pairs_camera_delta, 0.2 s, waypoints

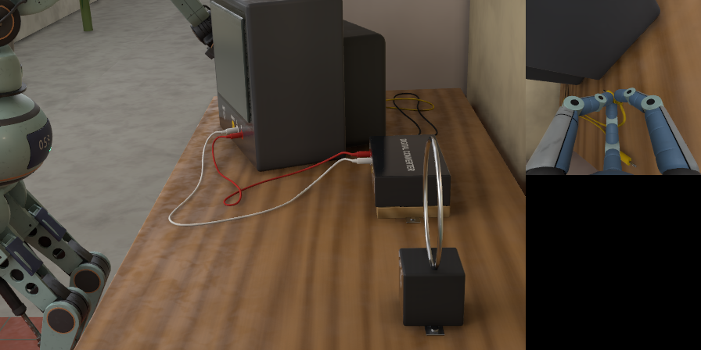R -27 -226 2048, 50 74 -45, -26 63 73, 5, tips 0 -9 144, 11 3 146, -11 3 146. Base. Camera 569, -6 -93 -35

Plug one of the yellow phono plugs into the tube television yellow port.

position x=-21 y=-33 z=-13 rotation rx=+6.3 ry=-3.2 rz=-1.4 grip=-5 thumb thumb_x=+0 thumb_y=-1 thumb_z=+0 index index_x=-6 index_y=+0 index_z=-3 middle middle_x=+6 middle_y=+0 middle_z=-3 | base forward=+0 left=+0 turn_left=+0.0
